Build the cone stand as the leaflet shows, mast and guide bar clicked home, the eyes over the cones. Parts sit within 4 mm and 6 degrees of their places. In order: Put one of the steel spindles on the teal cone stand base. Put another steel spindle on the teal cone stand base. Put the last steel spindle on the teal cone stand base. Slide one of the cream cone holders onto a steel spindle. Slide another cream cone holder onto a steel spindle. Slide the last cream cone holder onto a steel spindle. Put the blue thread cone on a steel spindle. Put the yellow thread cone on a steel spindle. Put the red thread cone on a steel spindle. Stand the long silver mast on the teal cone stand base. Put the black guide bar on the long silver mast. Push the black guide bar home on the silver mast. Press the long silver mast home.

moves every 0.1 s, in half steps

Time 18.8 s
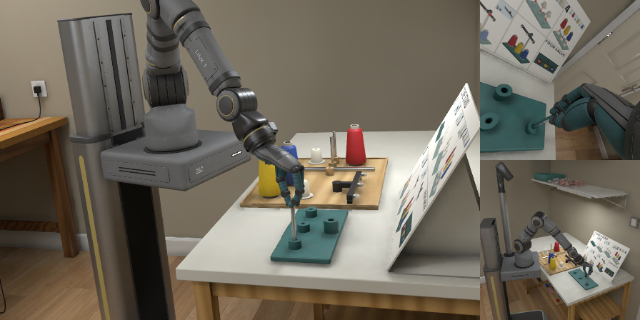C515 R517590514504600495567493426000t513532604i520544606m506544605e460489577

R499510498
Ri499497499m500499500
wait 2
Rt500503499i500498499
R500498500t500501500i500499500m500499500
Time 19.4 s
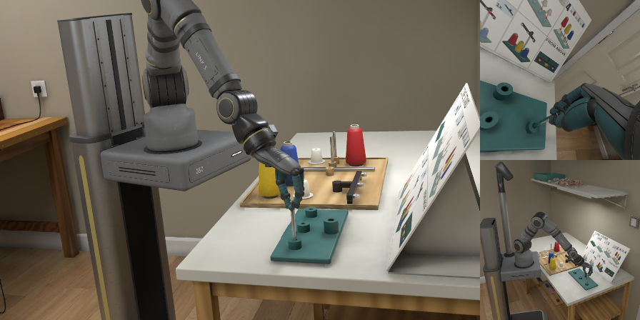C515 R517591514504600495567494426000t513532604i520544606m506544606e461490576

Rt500499500i500501500m500501500
R500496500t500498500i500502500m500502500
R500488500t500498500i500503500m500503500
R500478500t500497500i500503500m500503500
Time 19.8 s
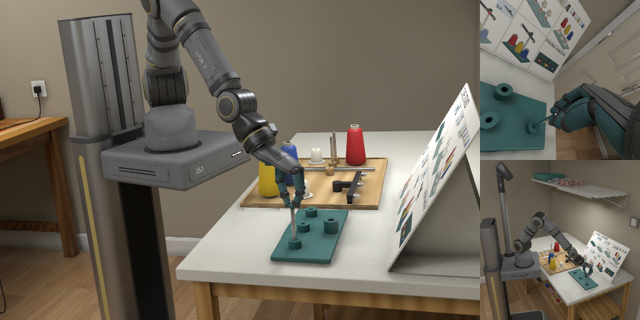C515 R517590514504600495567493426004t513529605i520547606m506546606e461490576

R502466504t500493500i499509500m500509500
R508458512t500491500i499511500m500511500
R520454535t500493500
R533452562500498500500
